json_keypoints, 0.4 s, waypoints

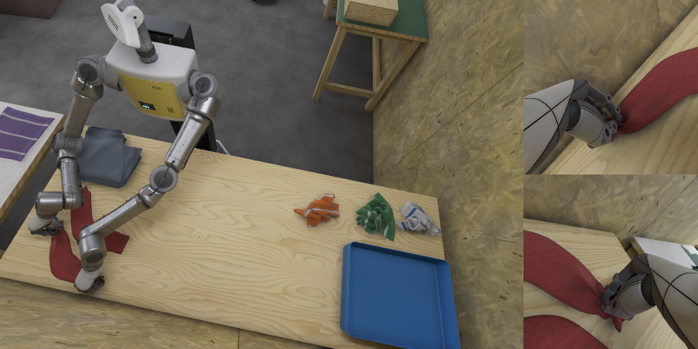R 684 -333 17, 0 0 -100, 61 -79 0, 0, tips 17 42 135, 25 56 136, 6 58 135, -11 58 132. L 836 -79 15, 1 0 -100, -95 31 -1, 0, tips 19 -52 128, 32 -58 133, 6 -59 133, -11 -60 131. Base. Camera 766 507 1150, -43 -1 -90, -17 98 8
{"right": {"points": [683.9, -333.0, 137.4, 678.0, -325.1, 17.3, 690.3, -340.9, 17.4], "thumb": [17.0, 41.7, 134.9], "index": [25.3, 56.1, 135.8], "middle": [6.4, 58.3, 135.4], "ring": [-11.2, 57.7, 131.7]}, "left": {"points": [835.3, -78.4, 134.7, 826.5, -75.8, 14.6, 845.5, -82.0, 14.8], "thumb": [19.3, -51.7, 128.4], "index": [31.6, -58.1, 133.0], "middle": [5.8, -59.2, 133.0], "ring": [-11.1, -60.3, 131.4]}, "base": [0.0, 0.0, 0.000]}

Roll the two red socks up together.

{"right": {"points": [683.9, -333.7, 134.1, 677.8, -325.8, 14.1, 690.1, -341.5, 14.1], "thumb": [18.0, 50.6, 132.7], "index": [24.1, 48.3, 133.8], "middle": [6.4, 51.7, 135.6], "ring": [-11.2, 51.8, 131.7]}, "left": {"points": [834.9, -78.9, 131.6, 825.6, -75.8, 11.5, 844.7, -82.1, 11.6], "thumb": [22.2, -78.6, 112.5], "index": [21.6, -39.7, 125.0], "middle": [5.9, -48.6, 128.9], "ring": [-11.0, -56.8, 131.4]}, "base": [0.1, 0.0, 0.000]}
